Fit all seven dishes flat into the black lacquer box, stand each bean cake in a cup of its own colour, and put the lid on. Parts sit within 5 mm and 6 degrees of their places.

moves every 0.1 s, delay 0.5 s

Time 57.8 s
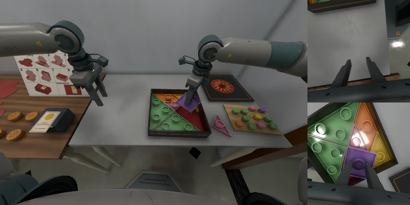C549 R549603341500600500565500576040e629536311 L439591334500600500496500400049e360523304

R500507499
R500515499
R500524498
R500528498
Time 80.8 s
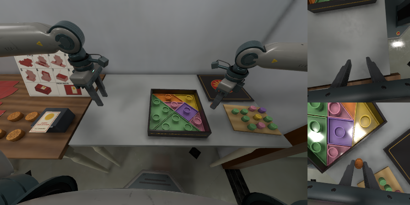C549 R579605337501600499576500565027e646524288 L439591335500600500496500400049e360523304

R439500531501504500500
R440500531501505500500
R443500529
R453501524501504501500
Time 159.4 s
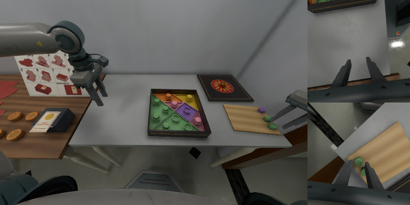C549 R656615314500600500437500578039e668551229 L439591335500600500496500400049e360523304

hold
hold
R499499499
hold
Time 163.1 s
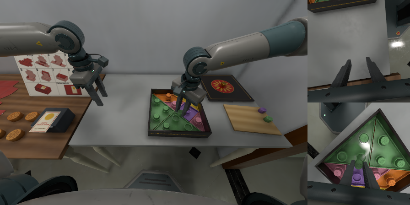C549 R533606325501600500436501577027e615515315 L439591334500600500496500400049e361523304

hold
R501500499
R502500499
hold
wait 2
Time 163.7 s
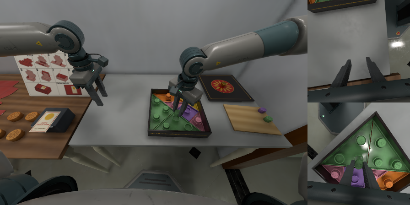C549 R531606326500600500436500577027e612515317 L439591334500600500496500400049e360523304

hold
R501508499
R501517499
R501523499
R500524499
R500521499
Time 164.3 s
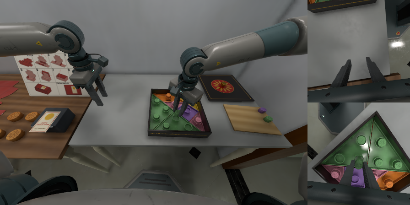C549 R532606326500600500436500577027e613516317 L439591334500600500496500400049e360523304

R500516499
R501510499
hold
hold
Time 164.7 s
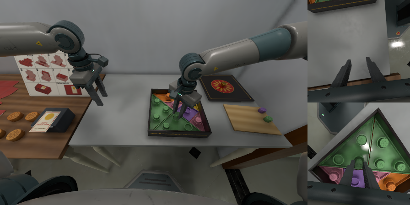C549 R532611326500600500436500577027e613518318 L439591334500600500496500400049e360523304

hold
hold
R500499499500500500513
hold
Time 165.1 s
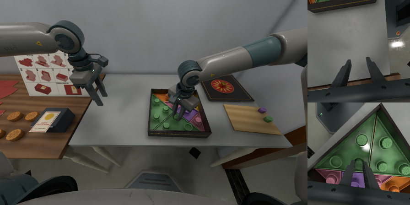C549 R532616326500600500436500577027e612523320 L439591334500600500496500400049e360523304

hold
hold
R502493499e501494498
R505482499e505487493
R515471499500501500500e517481484
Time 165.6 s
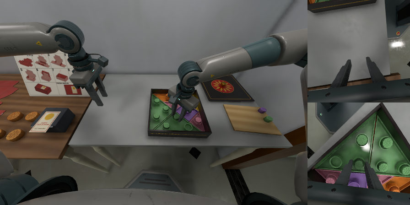C549 R532617326500600500436500577040e612523320 L439591334500600500496500400049e360523304

R530464499500503500500
R546467499500504500500
R559475499500505500500
R568486499500506500500e559505451
R571493499500507500500e558511448
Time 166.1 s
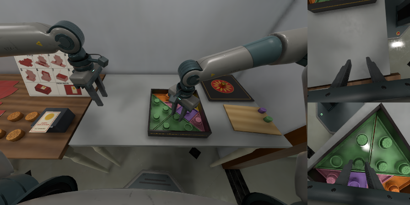C549 R532614326500600500436500577040e614520318 L439592334500600500496500400049e360523304

R572497499500507500500e555515446
R572499498500506499500e551518445
R573500498500506499500e546519444
R572500499500506499500e541519444
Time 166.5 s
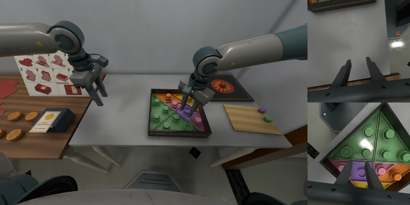C549 R547604326500600500440500580040e630517305 L439591334500600500496500400049e360523304

R572499499500507499500
R572499499500507499500
R572499499500507499500
R572500499500507499500
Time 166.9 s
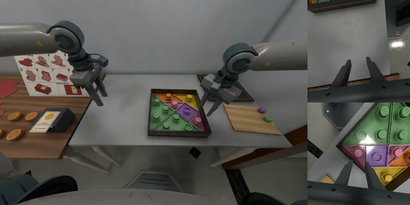C549 R570603326499600500446499584040e647523286 L439591335500600500496500400049e360523304

R573500499500507499500e518519455
R573500499500507499500
R573499499500506499500
R572499499500506499500
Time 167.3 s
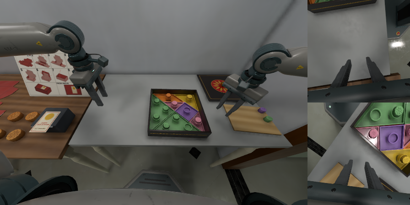C549 R590603326499600500451499587040e656528272 L439591335500600500496500400049e360523304

R572500500500506499500
R572502500500507498500
R571506500500507498500
R568512499500506498500
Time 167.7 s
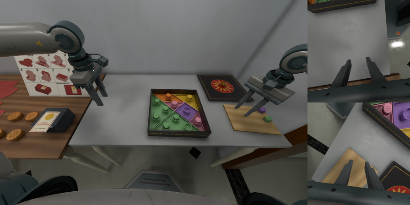C549 R616603326499600500459499591040e664537253 L439591335500600500496500400049e360523304

R557518499500505499500
R540523499500504499500
R524520500
R511513500
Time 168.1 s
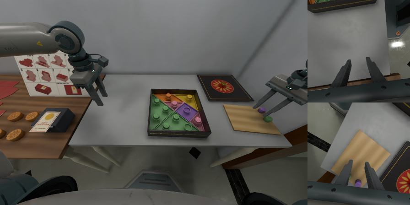C549 R637604326499600500464500593040e666541245 L439591335500600500496500400049e360523304

R504505500
hold
hold
hold
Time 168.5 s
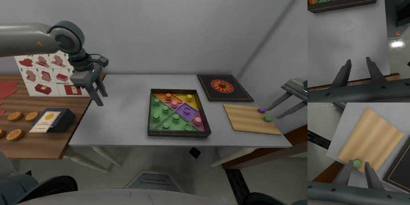C549 R656609325499600500470500595040e667545241 L439591335500600500496500400049e360523304

hold
hold
R498498500
R497498500
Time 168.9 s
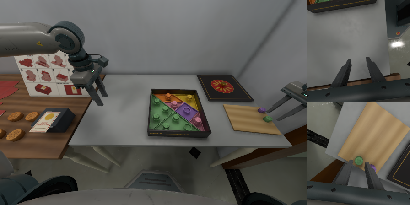C549 R659613325500600500471500596040e667546241 L439591335500600500496500400049e360523304

hold
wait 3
R499508499
R499516498
R499522498
